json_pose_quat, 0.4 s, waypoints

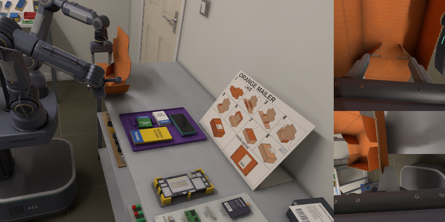R 378 -234 873, 21 70 -68, 4 -71 -71, 0. L 428 83 863, 0 0 -100, -100 -6 0, 78. Base. Camera 229 -1300 1479, 35 76 -54, 93 -34 12
{"right": {"position": [0.378, -0.234, 0.873], "rotation": [0.382, -0.918, 0.022, -0.107], "gripper": 0.000}, "left": {"position": [0.428, 0.083, 0.863], "rotation": [0.002, 0.729, -0.684, 0.001], "gripper": 0.078}, "base": [0.000, 0.000, 0.000]}

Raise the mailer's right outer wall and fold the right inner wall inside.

{"right": {"position": [0.380, -0.239, 0.865], "rotation": [0.384, -0.917, 0.021, -0.107]}, "left": {"position": [0.427, 0.084, 0.855], "rotation": [0.004, 0.729, -0.685, -0.004], "gripper": 0.080}}
